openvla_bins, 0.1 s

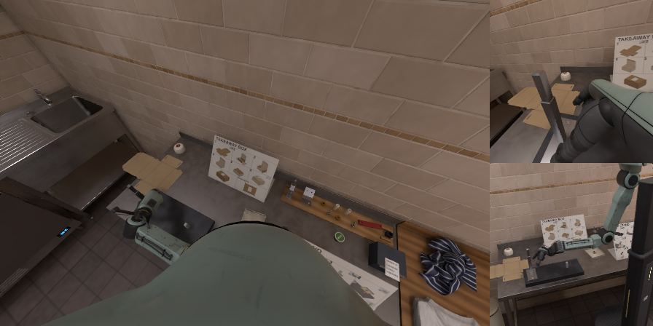R -523 196 874, -60 21 78, 44 -72 54, 79, tips 19 -13 148, 20 119 150, 8 52 89, -13 49 80. Base. Head 6 53. Camera 963, 0 -60 -80

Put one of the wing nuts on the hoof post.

139 127 127 126 132 133 154 127 131 128 127 125 128 128 128 128 128 128 128 128 128 128 128 128
